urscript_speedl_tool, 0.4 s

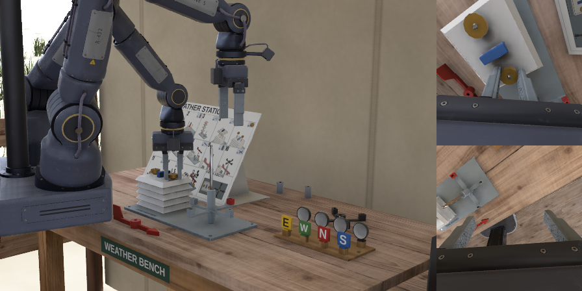R 30 218 1479, 0 100 0, 27 0 -96, 110. L -125 423 1754, 0 100 0, 99 0 13, 26. Base. Camera 533, 0 19 98, 100 0 0

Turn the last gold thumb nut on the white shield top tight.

speedl(in_tool([0.000, 0.000, 0.000, 0.00, 0.00, 0.00]), a=5) # right
rq_move(0) # right
speedl(in_tool([0.000, -0.001, 0.001, -0.02, 0.00, 2.21]), a=5) # left
rq_move(255) # left
set_base([0.000, 0.000, 0.000])
